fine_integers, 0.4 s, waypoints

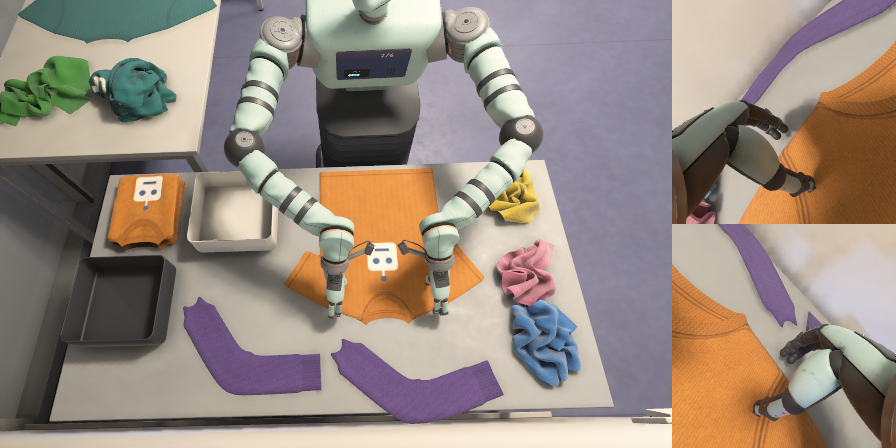R 698 -115 784, 0 0 -100, 98 -18 0, 60, tips 13 3 105, 18 76 105, 4 76 105. L 701 122 784, 0 1 -100, -99 -17 0, 60, tips 13 -3 105, 17 -76 106, 4 -76 105. Base. Camera 965 -98 1797, -42 -1 -91, 3 100 -3
69811,-11485,78367,-24122,-20122,49,5982,1263,329,10462,1757,7574,10533,357,7568,10519,70069,12158,78422,-24019,20181,85,5992,1297,-326,10467,1729,-7556,10563,357,-7599,10523,0,0,0

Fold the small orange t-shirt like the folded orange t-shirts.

69807,-11440,77277,-24123,-20119,37,5987,1261,335,10377,1756,7621,10532,354,7505,10517,70009,12141,77209,-24026,20185,70,6010,1298,-302,10466,1731,-7544,10563,359,-7615,10525,2,3,-1
